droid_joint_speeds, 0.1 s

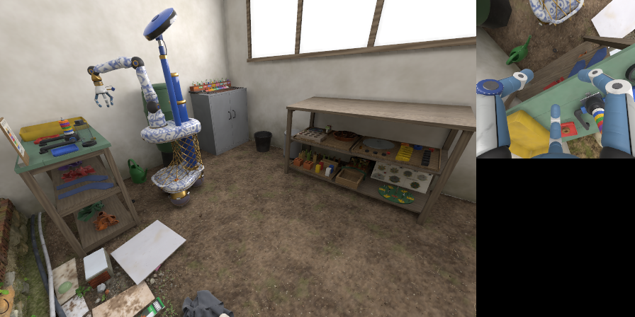R joints -29 -2 -61 103 -2 78 -61, 357 -196 1015, 0 0 -100, 87 49 -1, 78, tips 0 -47 146, 40 24 146, -41 23 147. Torso joints 400. Base. Camera 623 1686 1242, -59 -67 -46, -72 69 -7

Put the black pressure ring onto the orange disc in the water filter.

[0.01, 0.01, 0.00, 0.03, 0.01, -0.03, -0.01, 0.45, 0.000, 0.000, 0.000, 0.000, 0.000, 0.000, 0.000, 0.000, 0.000, 0.000, 0.000, 0.000, 0.00]
